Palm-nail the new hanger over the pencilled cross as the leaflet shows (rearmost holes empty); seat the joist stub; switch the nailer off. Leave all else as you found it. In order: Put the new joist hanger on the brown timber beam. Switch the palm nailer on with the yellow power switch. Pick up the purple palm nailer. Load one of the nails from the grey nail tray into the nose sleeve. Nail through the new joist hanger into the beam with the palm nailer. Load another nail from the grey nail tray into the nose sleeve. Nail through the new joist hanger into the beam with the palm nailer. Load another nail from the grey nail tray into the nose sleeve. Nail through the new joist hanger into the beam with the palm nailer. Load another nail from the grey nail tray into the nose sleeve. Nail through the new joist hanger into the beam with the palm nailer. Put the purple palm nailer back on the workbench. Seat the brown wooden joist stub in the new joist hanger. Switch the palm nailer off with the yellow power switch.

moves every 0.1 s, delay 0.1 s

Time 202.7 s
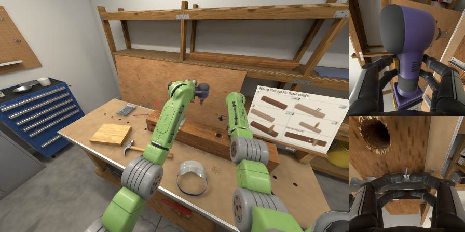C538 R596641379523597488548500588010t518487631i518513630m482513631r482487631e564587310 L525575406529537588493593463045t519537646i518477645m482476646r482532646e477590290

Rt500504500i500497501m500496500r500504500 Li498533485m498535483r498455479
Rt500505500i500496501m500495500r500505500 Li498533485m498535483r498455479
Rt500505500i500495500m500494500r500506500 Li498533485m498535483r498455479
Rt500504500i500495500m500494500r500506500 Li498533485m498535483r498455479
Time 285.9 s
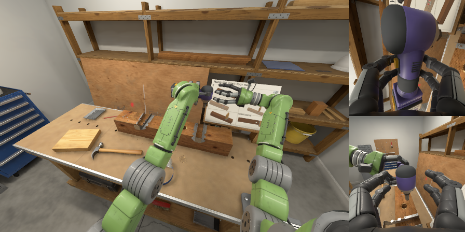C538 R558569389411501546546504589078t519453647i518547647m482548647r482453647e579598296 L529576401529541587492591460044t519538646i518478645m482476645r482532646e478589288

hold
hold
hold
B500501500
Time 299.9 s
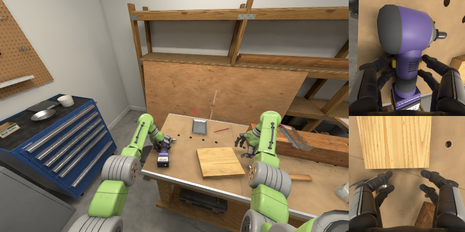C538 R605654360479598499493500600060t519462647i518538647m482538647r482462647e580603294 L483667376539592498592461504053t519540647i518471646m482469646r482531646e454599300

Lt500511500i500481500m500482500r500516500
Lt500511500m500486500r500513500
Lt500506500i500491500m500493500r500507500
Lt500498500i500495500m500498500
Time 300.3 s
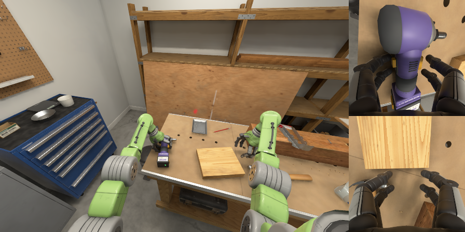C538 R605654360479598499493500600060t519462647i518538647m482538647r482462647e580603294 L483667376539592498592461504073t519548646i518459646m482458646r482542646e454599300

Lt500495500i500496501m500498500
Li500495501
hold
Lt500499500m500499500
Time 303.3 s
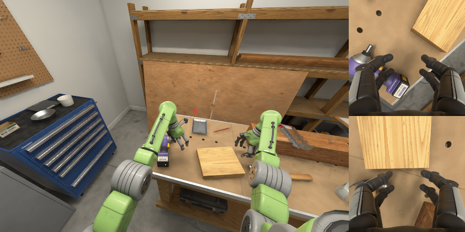C538 R605653360479598499493500600060t519462647i518538647m482538647r482462647e579603295 L511639363527596501551486415059t519538647i518463646m482463646r482538647e468594291

L521498491505517502500
L521498491505518502500
L521498490505518502500
L520500490505518502500
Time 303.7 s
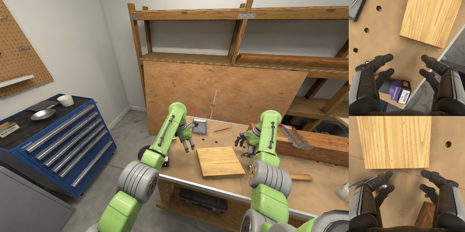C538 R605653360479598499493500600060t519462647i518538647m482538647r482462647e579603295 L520639360524597501528494404059t519538647i518463646m482463646r482538647e473595290

L519506491505517502500
L516517493504514502500
L509529496
L502532498
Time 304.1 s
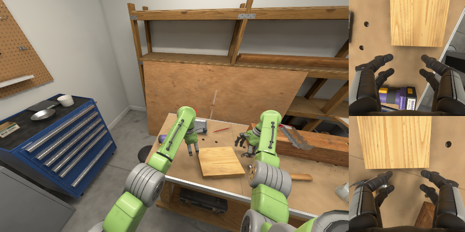C538 R605653361479598499493500600060t519462647i518538647m482538647r482462647e579603295 L527643357522598502507500400059t519538647i518463646m482463646r482538647e478597289

L499524499
L498512499
hold
hold
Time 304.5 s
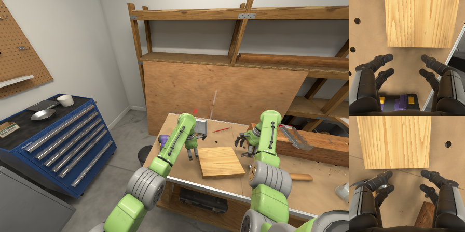C538 R605653360479598499493500600060t519462647i518538647m482538647r482462647e579603295 L528653357521598502506500400059t519538647i518463646m482463646r482538647e478602288

hold
hold
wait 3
L499500499
hold
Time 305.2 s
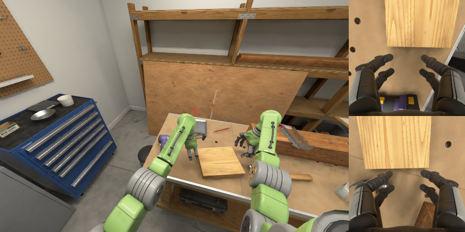C538 R605653361479598499493500600060t519462647i518538647m482538647r482462647e579603295 L528653357522598502506501400059t519538647i518463646m482463646r482538647e478602288

hold
hold
R501509501 L499510500
R503520503 L500521501
R504525504 L500526501
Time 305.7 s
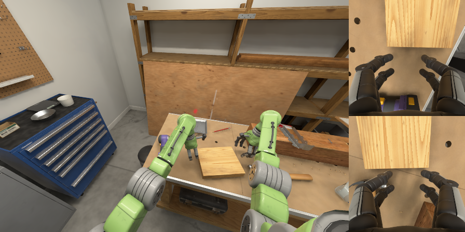C538 R605654361479598499493500600060t519462647i518538647m482538647r482462647e580603295 L528655357522598502506501400059t519538647i518463646m482463646r482538647e478603288

R504524504 L501525501500500500500
R502521502 L502521501
R498517501 L504516500
R494510500 L506509499500500500500
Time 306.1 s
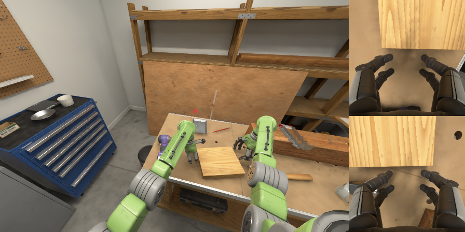C538 R607664363479598498493500600060t519462647i518538647m482538647r482462647e581608297 L529665358521598501506500400059t519538647i518463646m482463646r482538647e478607289

R493504499 L506504499
R495500498 L503500499
R497500498
hold
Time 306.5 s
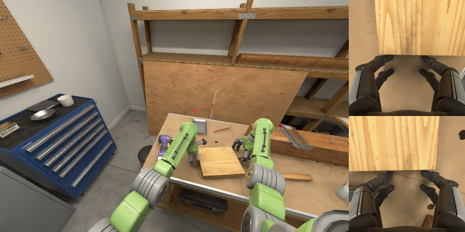C538 R605668363479598499493500600060t519462647i518538647m482538647r482462647e580610296 L531668358521598501506500400059t519538647i518463646m482463646r482538647e480607290

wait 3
R499499499
hold
R499499499
hold
hold
R497499499 L500499499
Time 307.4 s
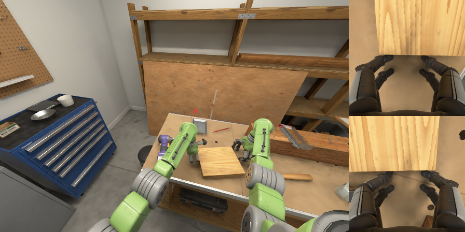C538 R605669363479598499493500600060t519462647i518538647m482538647r482462647e580610296 L531668358521598501506500400059t519538647i518463646m482463646r482538647e480607290

R494499499 L503499499
R492499498 L506499499
R491499498500500500500 L507499499i500499500
R491499499t500499500
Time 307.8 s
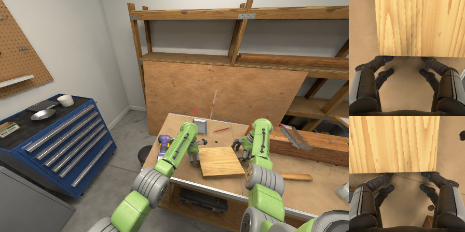C538 R604669363480598499494500600060t518463647i518539647m482538647r482462647e579610296 L532669359520598501507500400059t518538647i518463646m482463646r482538647e481607290

L507499498i500498501
Ri500499500
Rt501498500 L506499498i500497501
hold
Rt502498500i500498500
Lt501499499
Li500496502
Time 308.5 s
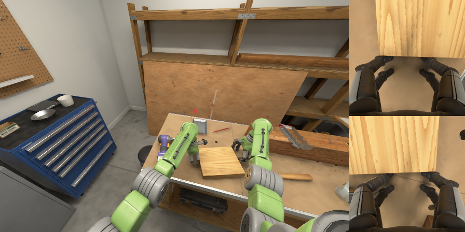C538 R604669363481598499495500600060t518462647i518538646m482538647r482462647e578611296 L532669359520598501507500400059t518538647i518463646m482463646r482538647e481606290

R492499500
Rt502498499 Lt502500500
R492498500 L506497498501501499500i500496501
R492494499502498501500 L506493498
R492490499505499502500 L506488498504501499500
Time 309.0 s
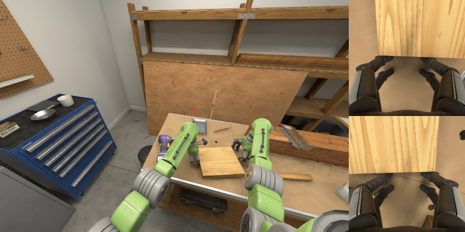C538 R604668363481598499495500600060t518461646i518537646m482538647r482462647e579610296 L532669359519598502507501400059t518538646i518463647m482463646r482538647e481607290

R493486498508499502500t501500501 L506483497509501498500t502500501
R493483497512499502500 L507479496513501498500
R493479496516499502500i500501501 L507476495516500499500i500496500
R493479496519499503500 L507475495519500499500t502501500
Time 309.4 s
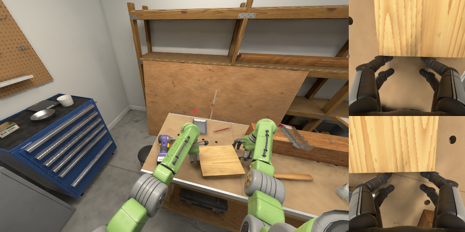C538 R604663362480598510495489599060t518461647i518537646m482538647r482462647e577613290 L532664358519597512506511401059t518537647i518462647m482463646r482538647e479609284

R493480497519499503500 L507475496520500499500
R493481498519500503500i500501500 L506476497520500499500
R493482498519500502500t502501500 L506477497519500499500t502501500
R493483497520500502500 L506479496519500499500
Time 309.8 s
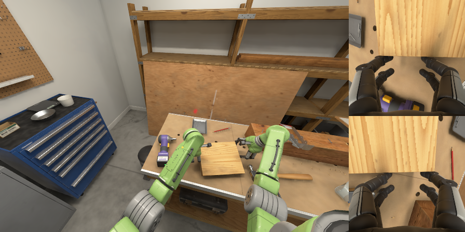C538 R604655363479591536496463593060t518461647i518537647m482538647r482462647e575620279 L532656358517591539506538408060t518538647i518463647m482463646r482538647e477616273

R494482497520500503500 L506479496520500499500
R494484497520500503500 L507481495520500499500i500495500
R494485498520500503500i500502500 L507482496520501498500
R493487498520499503500t502503500 L506484496520501498500t502500499
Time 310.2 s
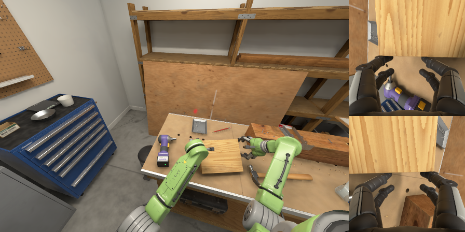C538 R604649362478579557496441581060t518460647i518537647m482538647r482462647e571626269 L532649358515579559505559419060t518538647i518463647m482463646r482538647e474623263

R493488497520499503500t502503499i500503500 L506485495520500499500
R493489497520500502500 L506486495520500499500
R494490497520500502500t503503499i500503500 L506487494520501499500
R494492496520499503500t503504500i500504500 L506488494520501499500t502499500
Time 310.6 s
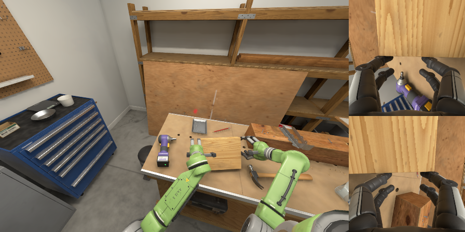C538 R604644362477560576497421562060t518460647i518537647m482538647r482462647e567632261 L532644358513560579504579439061t518539646i518463646m482463646r482538647e470629256

R494493495520499503500 L506490494520501499500
R494495495520500503500t502505500 L506492493520501499500i500494500
R493496494520500503500i500504500 L506494493520502498500t502498500
R494498494520499503500 L506496493520502499500i500494501
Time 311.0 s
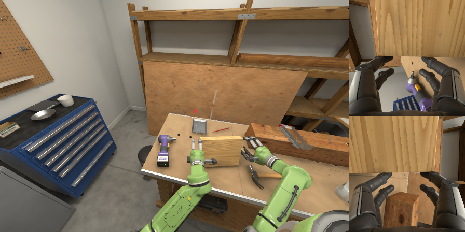C538 R604641361476537590498407538060t518461647i518537646m482538647r482462647e563638254 L532641357512537592502593463061t518539646i518462646m482463646r482538647e465635250

R494499494520499503500i500504500 L506497492520501499500
R494501494518500502500 L507498492518501499500
R494503495514500502500t502505499i500504500 L507500493514502499500t502498500
R494503496509499502500 L507501495509502498500
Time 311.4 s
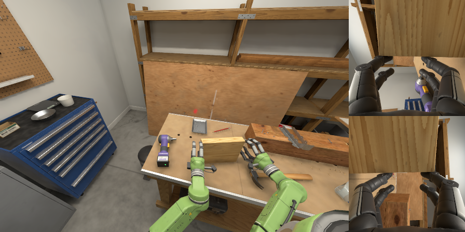C538 R604640359476508597500400508060t518461647i518538646m482538647r482462647e559642251 L532640354512507599500600493061t518538646i518462647m482463646r482538647e462640246

R494503498 L506501497504502498500
R493502499 L506500498
R493502499t503503500i500502501 Li500496500
L506498499i500497500
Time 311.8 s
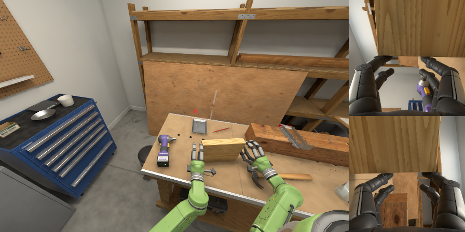C538 R605641358476500597501400500060t518464646i518540646m482538647r482462647e559643250 L532641353513500599500600500061t518537646i518460647m482463646r482538647e462642246

Rt503501500i500500501 L506498499t502501501i500498500
Lt502502501i500499500
Rt503500500i500499500
Rt503500500i500498500 Lt502503500i500501500
R496501500t503494500i500504500m500505500r500495500 L503497499t502509500i500496500m500495500r500505500
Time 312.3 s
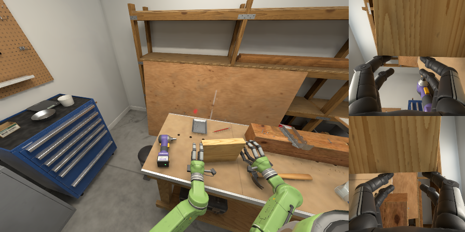C538 R605642358476500597501400500060t518464646i518541647m482538647r482462647e559643250 L532642354513500599500600500061t518536647i518459647m482463646r482538647e462642246

R501501500t503487500i500510500m500510500r500490500 L498498498t502514500i500491500m500491501r500508500
R509499500499499501500t503484501i500511500 L490498498t502515500
R517497500497500501500t502486500i500506500 L482498498499501499500t501512499m500496500
R517489500493500500500t499496500i500500499 L479495500495500499500t499502500i500501500
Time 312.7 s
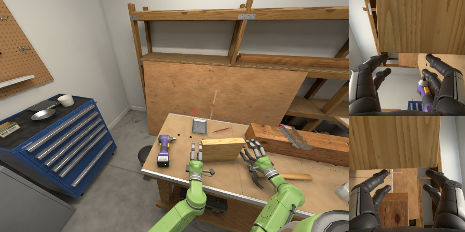C538 R608642359475501597501400501083t521451647i518550647m482547647r482453647e561643252 L530641353514500599501600500082t520550647i518452647m482455647r482545647e460642245

R509482499487500499500t497502500 L482490503489500499500t499496500
R503476499483500499500t497504500 L486486505485499499500t499494500i500503500
R500475499481500499500 L489485505483499499500t499496500
R501475500481500498500 L490486506482500499500
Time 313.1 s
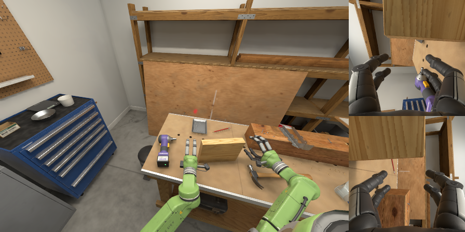C538 R612635359475520595501402520081t519451647i518548646m482548647r482452647e566639255 L523638355514516598503599483078t519547646i518453647m482454647r482546647e457639243

R501475500481500498500 L491485507482500499500
R501475500481501499500 L491485507483500499500
R501476500481501499500 L491485506483500499500
R501475500481500498500 L490485506482500499500
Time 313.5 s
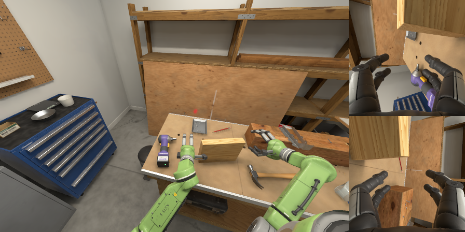C538 R612627359476542587499410543080t518452647i518548646m482548647r482452647e572632261 L520633358514537592504593462076t518546647i518454647m482454647r482546647e460633247

R500475500481500498500 L490485506482500499500
R493479500482500498500 L491486506482500499500
R481484500482501497500 L491485507482500499500
R467491499482502496500 L490485507482500499500
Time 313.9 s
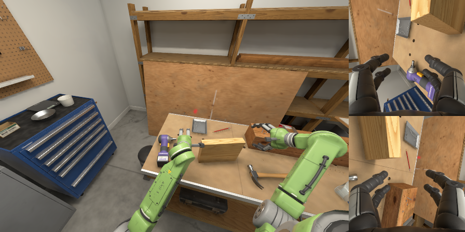C538 R612618359478565573497425566080t518452647i518548646m482548647r482452647e578620269 L516628360515559580505580440076t518546647i518454647m482454647r482546647e464625256

R454497498482502494500 L489485507482500499500
R446502498482502494500 L489485507483500499500
R444503498482503494500e473489509 L489485507483500499500e505483517
R444504498483503494500 L490486507482500499500
